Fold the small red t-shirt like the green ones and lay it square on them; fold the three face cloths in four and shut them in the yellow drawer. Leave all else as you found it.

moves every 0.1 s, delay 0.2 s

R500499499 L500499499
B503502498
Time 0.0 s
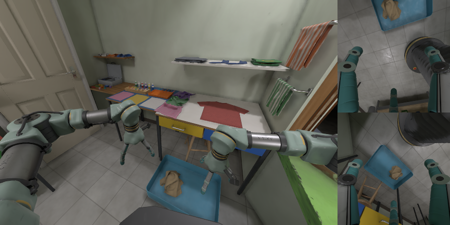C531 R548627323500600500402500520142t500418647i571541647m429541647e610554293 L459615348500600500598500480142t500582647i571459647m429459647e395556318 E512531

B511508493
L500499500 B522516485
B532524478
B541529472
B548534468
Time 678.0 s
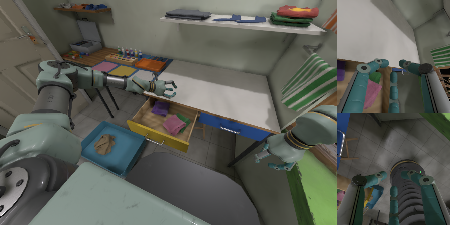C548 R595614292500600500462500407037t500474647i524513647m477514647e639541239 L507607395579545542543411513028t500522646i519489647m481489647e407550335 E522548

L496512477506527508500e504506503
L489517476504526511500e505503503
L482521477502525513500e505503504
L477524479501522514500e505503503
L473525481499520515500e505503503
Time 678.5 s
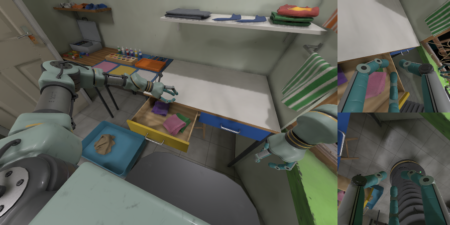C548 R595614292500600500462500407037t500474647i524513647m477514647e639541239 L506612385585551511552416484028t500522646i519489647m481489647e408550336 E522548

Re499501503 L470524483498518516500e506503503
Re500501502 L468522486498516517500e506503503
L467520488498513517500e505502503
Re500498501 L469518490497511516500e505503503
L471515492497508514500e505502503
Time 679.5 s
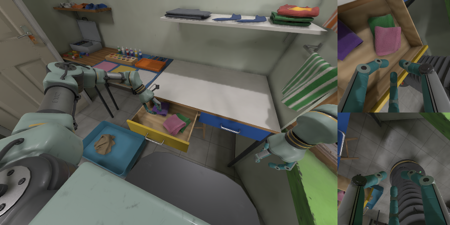C548 R595614292500600500462500407037t500474647i524513647m477514647e639541239 L480631373553581476572442463028t500522646i519489647m481489647e410552337 E522548

hold
hold
Lt500510500i495503501m505503501
Lt500516503
Lt500517503i495503501
Lt500518502i494503500m507504499
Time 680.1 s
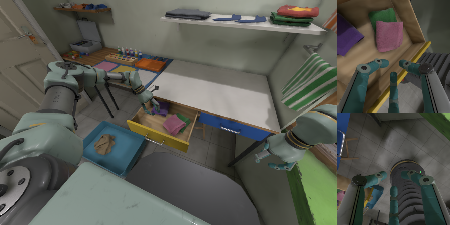C548 R595614292500600500462500407037t500474647i524513647m477514647e639541239 L478632373550583475574444462028t500524647i519490647m482489647e411551337 E522548

Lt500515500i494503499m506504499
Lt500513499
Lt500513498
Lt500512498
hold
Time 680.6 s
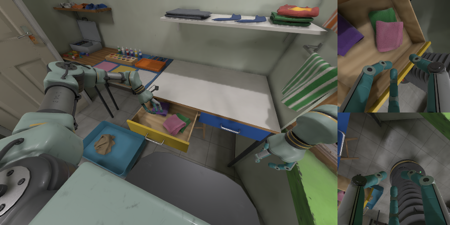C548 R595614292500600500462500407037t500474647i524513647m477514647e639541239 L478632373550583475574444462032t500549649i510494647m490495647e410551337 E522548

hold
L501503501500501500500
L502508504500503501500
L504515507501505501500
L504519510501505501500
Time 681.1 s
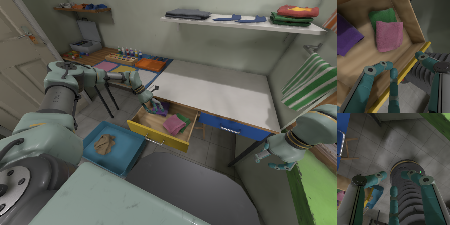C548 R595614292500600500462500407037t500474647i524513647m477514647e639541239 L478632373550583474574444462039t500561647i509495647m491495647e411552337 E522548

L505521511501506501500
L505522511501506502500
L506522510501506502500
L505522509501506501500
L504522506501505501500
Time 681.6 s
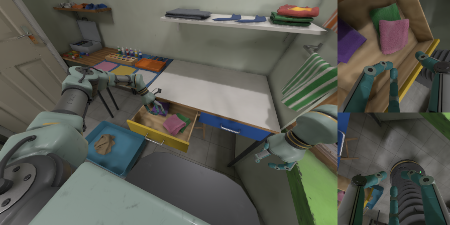C548 R595614292500600500462500407037t500474647i524513647m477514647e639541239 L480641378546584471571446455039t500561647i509495647m491495647e421558341 E522548

L503524503501504501500
L502524501501503500500
L502525500
L502524499500502500500
L503524499500502500500
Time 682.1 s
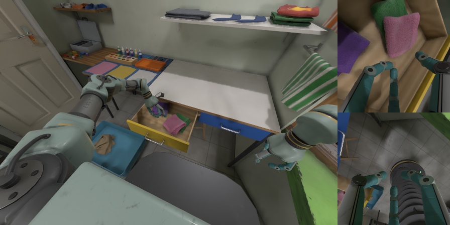C548 R595614292500600500462500407037t500474647i524513647m477514647e639541239 L482652381542585468568447450039t500561647i509495647m491495647e432568343 E522548

L503522499500502500500
L502519498501501500500
L501514498
L500508498
L501504498
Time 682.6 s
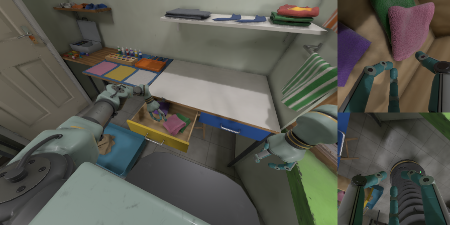C548 R595614292500600500462500407037t500474647i524513647m477514647e639541239 L483663381542585467567447448039t500561647i509495647m491495647e441578341 E522548

L500500498
hold
hold
hold
hold
L499497497
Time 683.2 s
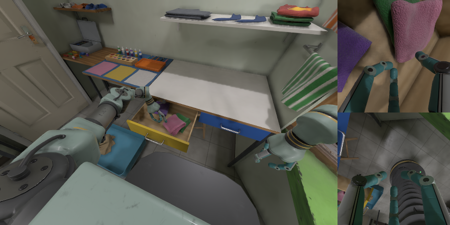C548 R595614292500600500462500407037t500474647i524513647m477514647e639541239 L483666381542585467567447448039t500561647i509495647m491495647e443581341 E522548

hold
hold
hold
L501499498500501500500
L502500499500502500500
L503502500500503500500
